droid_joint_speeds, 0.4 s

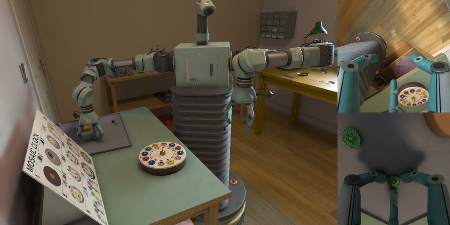R joints 82 83 -95 102 -121 93 35, 379 -514 809, 0 1 -100, -73 69 1, 35, tips 0 -25 133, 23 13 133, -22 13 133. L joints 104 45 -95 122 -114 108 68, 410 187 947, 0 0 -100, 90 44 0, 80, tips 0 48 147, 42 -24 147, -41 -24 146. Torso joints 295. Base. Camera 1308 112 1368, -89 -22 -39, -21 97 -6

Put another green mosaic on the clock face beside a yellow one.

[-0.02, -0.01, 0.00, -0.01, 0.00, -0.02, 0.01, 0.76, 0.000, 0.004, -0.001, -0.005, -0.003, 0.000, 0.004, -0.001, 0.000, 0.00, 0.00, 0.00, 0.00, 0.00, 0.00, 0.00, 0.44, 0.000, 0.000, 0.000, 0.000, 0.000, 0.000, 0.000, 0.000, 0.000, 0.000, 0.000, 0.000, 0.000]
